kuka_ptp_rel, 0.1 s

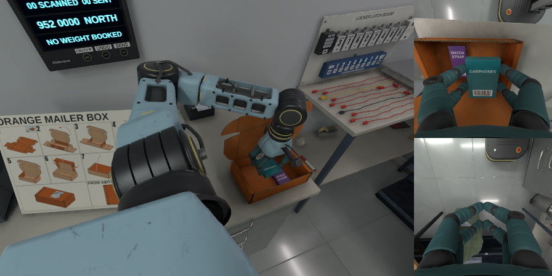R joints 75 64 -78 117 84 -92 -38, 423 -246 1042, 0 0 -100, -1 100 0, 0, tips 19 -5 130, 19 8 131, -19 7 131, -19 -6 130. L joints 13 83 -22 121 77 -87 37, 375 372 1002, 0 5 -100, -100 -5 0, 49, tips 19 32 131, 19 -33 131, -19 -33 131, -19 32 131. Torso joints 800. Base. Head 71 46. Camera 80 77 1501, 23 66 -72, 95 -33 0

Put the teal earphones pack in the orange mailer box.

L: PTP_REL {A1 -0.92, A2 -1.94, A3 -1.03, A4 -1.47, A5 -2.48, A6 1.02, A7 -0.69}
L: GRIP(34.3)
